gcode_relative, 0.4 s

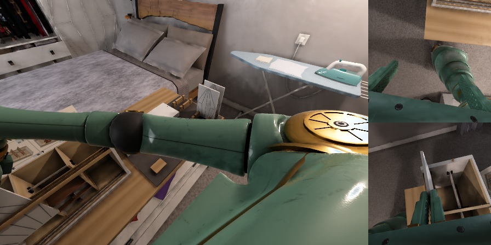R 491 236 1119, -8 64 -76, 99 12 0, 5. L 280 320 1132, 0 0 -100, 0 -100 0, 110. Base. Head -43 46. Camera 94 -54 1483, 51 -47 -72, -68 -73 0

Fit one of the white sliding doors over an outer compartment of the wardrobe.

T1 G91 G1 X-0.5 Y1.1 Z-60.1 A0.0 B0.0 C0.0 S0.0
